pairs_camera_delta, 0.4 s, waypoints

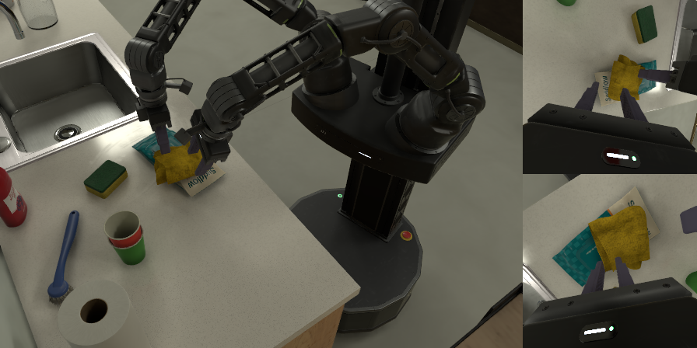R -250 -75 1188, 0 68 73, 36 68 -64, 25. L -150 -32 1085, -34 41 85, -34 -89 30, 46. Camera 917, 0 -67 -74

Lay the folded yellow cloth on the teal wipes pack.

R: position x=+2 y=+11 z=+3 rotation rx=+0.1 ry=+0.1 rz=+0.0 | L: position x=+0 y=+0 z=+0
